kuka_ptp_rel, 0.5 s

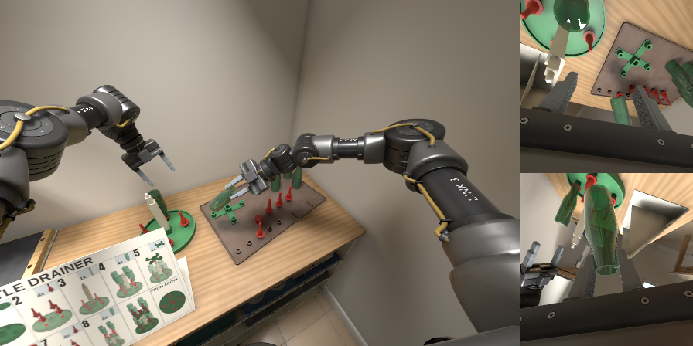R joints 93 26 -110 91 -16 26 38, 564 19 273, -6 85 -52, -76 -38 -52, 29. L joints 105 14 -135 38 -68 60 -24, 677 269 284, -9 -32 -94, 61 -76 20, 76. Torso joints 856. Base. Head -9 40. Camera 135 -13 712, 75 -12 -65, -15 -99 0

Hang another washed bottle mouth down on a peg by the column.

R: PTP_REL {A1 -9.44, A2 8.66, A3 5.21, A4 0.49, A5 15.11, A6 6.12, A7 -11.13}
R: GRIP(0.0)
L: PTP_REL {A1 -4.72, A2 2.34, A3 20.41, A4 1.27, A5 -1.40, A6 1.46, A7 8.24}
